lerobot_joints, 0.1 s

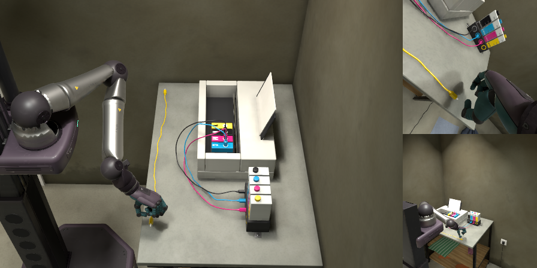R joints -53 104 -49 128 -6 -57 64, 397 -114 53, 1 -36 -93, 100 1 0, 14, tips 18 26 107, 17 68 108, 6 44 74, -10 40 66, -22 39 60. Torso joints 845. Base. Camera 563 -1030 1448, 1 69 -73, 100 -1 0
{"j1.pos": -53.0, "j2.pos": 104.3, "j3.pos": -49.4, "j4.pos": 127.6, "j5.pos": -6.5, "j6.pos": -56.7, "j7.pos": 63.8, "grip.pos": 15, "thumb_x.pos": 17.5, "thumb_y.pos": 26.4, "thumb_z.pos": 106.9, "index_x.pos": 17.3, "index_y.pos": 68.0, "index_z.pos": 108.0, "middle_x.pos": 6.0, "middle_y.pos": 43.5, "middle_z.pos": 74.4, "ring_x.pos": -10.2, "ring_y.pos": 40.3, "ring_z.pos": 65.8, "little_x.pos": -21.6, "little_y.pos": 38.7, "little_z.pos": 59.6, "t1.pos": 844.5, "forward.pos": 0.0, "left.pos": 0.0, "turn_left.pos": 0.0}

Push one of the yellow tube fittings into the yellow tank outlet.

{"j1.pos": -49.9, "j2.pos": 104.3, "j3.pos": -48.8, "j4.pos": 126.9, "j5.pos": -6.2, "j6.pos": -58.0, "j7.pos": 62.0, "grip.pos": 15, "thumb_x.pos": 17.6, "thumb_y.pos": 26.2, "thumb_z.pos": 106.9, "index_x.pos": 17.3, "index_y.pos": 67.2, "index_z.pos": 108.0, "middle_x.pos": 5.7, "middle_y.pos": 43.8, "middle_z.pos": 73.7, "ring_x.pos": -10.3, "ring_y.pos": 40.4, "ring_z.pos": 65.5, "little_x.pos": -21.2, "little_y.pos": 39.2, "little_z.pos": 59.3, "t1.pos": 844.5, "forward.pos": 0.1, "left.pos": 0.0, "turn_left.pos": 0.0}
